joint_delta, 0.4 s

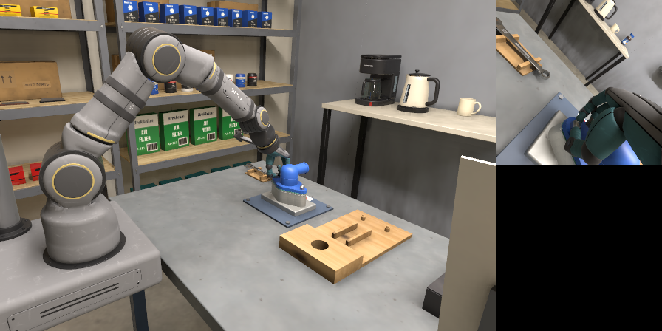R joints 12 32 17 97 -30 18 26, 594 31 890, 0 1 -100, 100 0 0, 3, tips 14 28 90, 16 49 92, 6 38 63. Torso joints 513. Base. Camera -43 -661 1266, 57 75 -34, 80 -60 2

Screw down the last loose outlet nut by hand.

R499500499501499499501506t499496500i501505499m500500500 B500500500
